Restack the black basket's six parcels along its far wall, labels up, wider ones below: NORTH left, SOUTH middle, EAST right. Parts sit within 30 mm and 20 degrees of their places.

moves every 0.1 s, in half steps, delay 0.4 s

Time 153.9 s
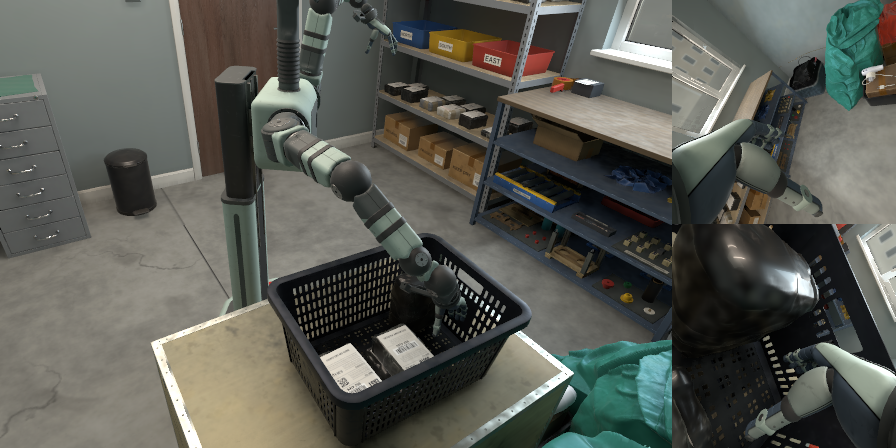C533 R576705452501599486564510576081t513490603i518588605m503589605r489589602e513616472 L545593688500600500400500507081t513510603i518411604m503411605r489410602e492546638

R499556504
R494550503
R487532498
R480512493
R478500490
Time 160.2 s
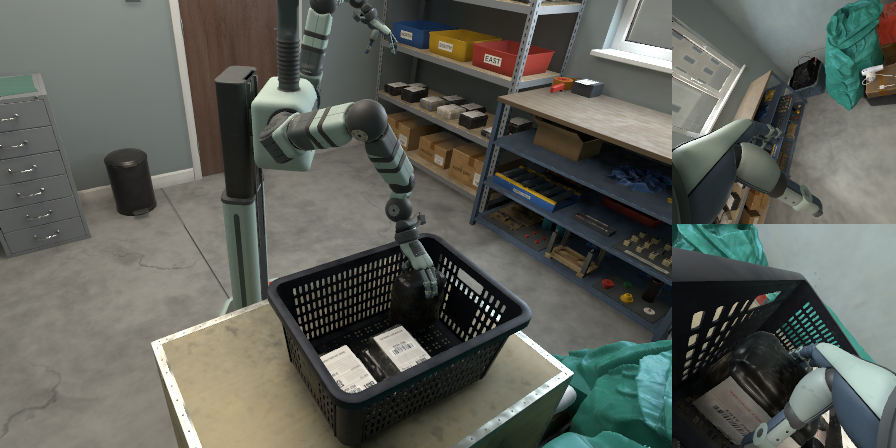C533 R562693478502600496551496414081t513480598i517599599m503599600r490599597e520587488 L545593688500600500400500507081t513510603i518411604m503411605r489410602e492546638

Rt500505503i500489505m501495503r500495503
Ri500499500m500495503
Ri500501499m500495503r500495503
Rm500495503r500495503
Rt500502501m500495502r500495503
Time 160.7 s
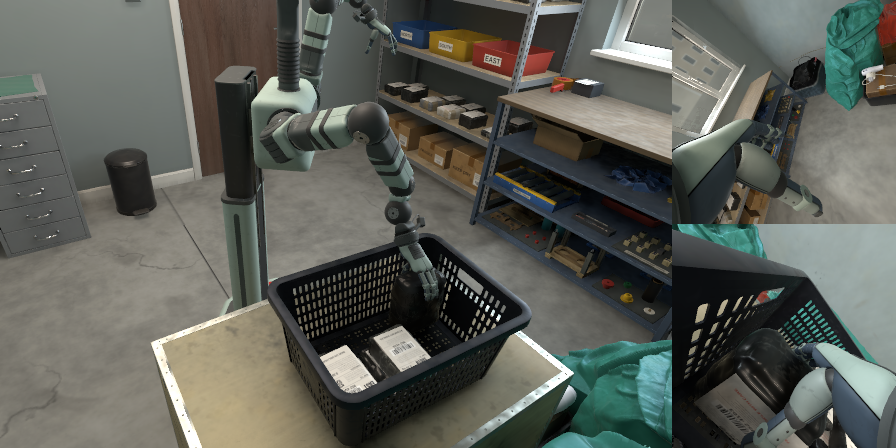C533 R562695478502600497551496414081t513480598i518599599m503599600r490599597e521588488 L545593688500600500400500507081t513510603i518411604m503411605r489410602e492546638

Rt500505502m500495501r500501500
Rt500506502m500499500r500501499
Ri500497501m500498500r500496501
Rt500515503i500491503m500494501r500494502
Rt500524503i499486505m500489502r500494502
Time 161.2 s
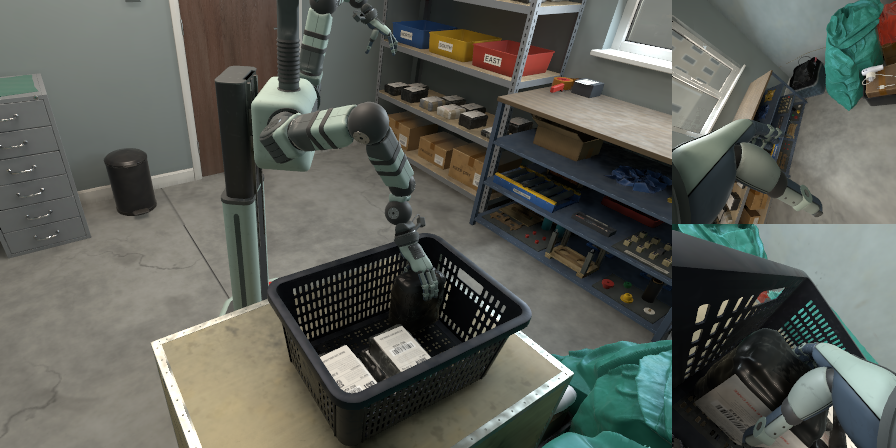C533 R562695478502600497551496414081t513485601i518598599m503591604r490593601e521588488 L545593688500600500400500507081t513510603i518411604m503411605r489410602e492546638

Rt500525503i499487505m500488502r500494502
Ri500488504m500488501r500493502
Ri500487504
hold
hold
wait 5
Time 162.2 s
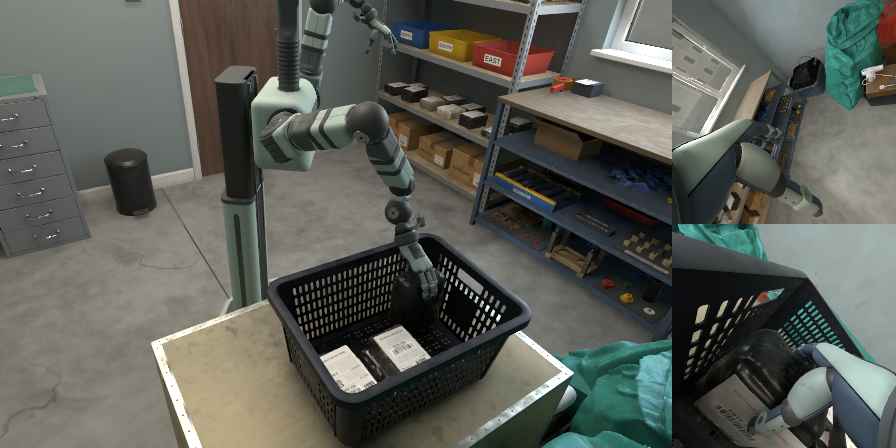C533 R562694478502600496551496414081t513493603i517594601m503590605r489591601e521588488 L545593688500600500400500507081t513510603i518411604m503411605r489410602e492546638

Rt498521502i500488504r501493502
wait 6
R501474496499496506500
R505444493498488513500
R509418494494476522500t497520501m501487501
R508404500491466530500
R509400506487456539500e474446525
R512402508486450545500i500490503r500492502e482452534
R512416508486446547500e491458540
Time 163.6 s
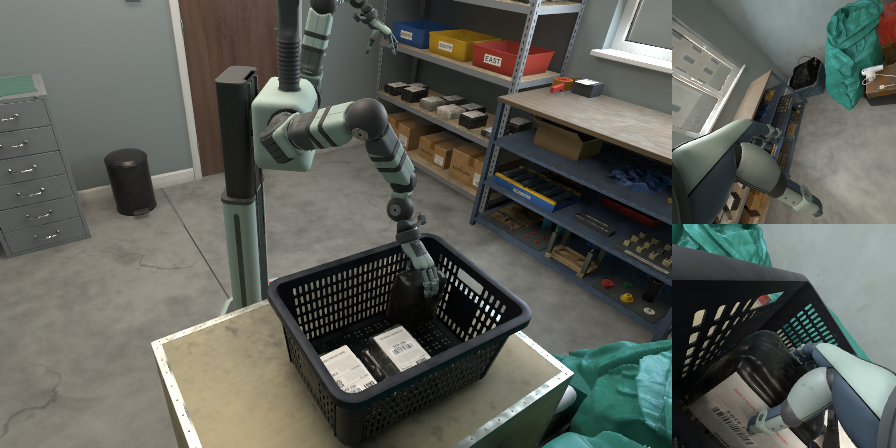C533 R563691477498600496555498416081t513494604i517593601m503590605r490591601e519585488 L545593688500600500400500507081t513510603i518411604m503411605r489410602e492546638

R511428504488446545500e500466543
R508446500488444543500t494518501i501489503m500486501
R507460497489442541500
R505476495491440540500
R507486493493440538500t492518501r501491502
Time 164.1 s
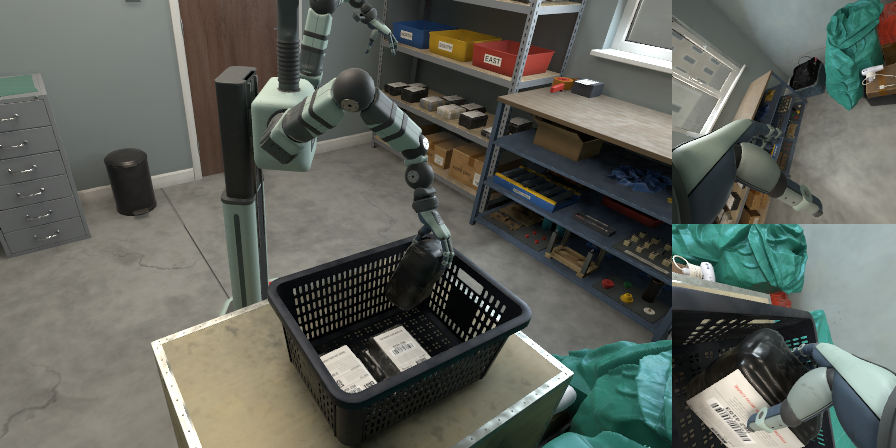C533 R565668477469593480581515443081t515495604i517594600m504591605r489591601e512571494 L545593688500600500400500507081t513510603i518411604m503411605r489410602e492546638

R506492491493438538500
R504492491493438536500
R502490491493438536500
R503488493494438534500t492517501i502489504m500485502
R503488493494436534500
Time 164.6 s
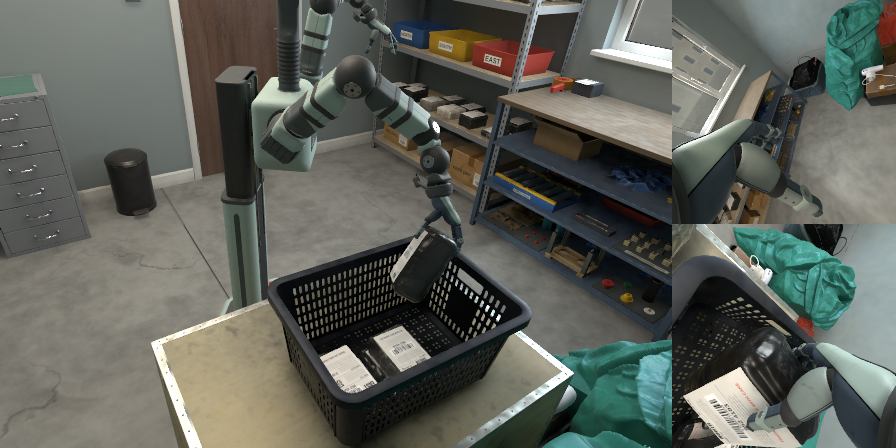C533 R566660476456578455590540482081t515495604i517594600m504591605r489591601e513567501 L545593688500600500400500507081t513510603i518411604m503411605r489410602e492546638

R502488491494436534500
R502488489494436532500
R502490489495436529500e503500506
R500490490495436529500
R498494488495434527500
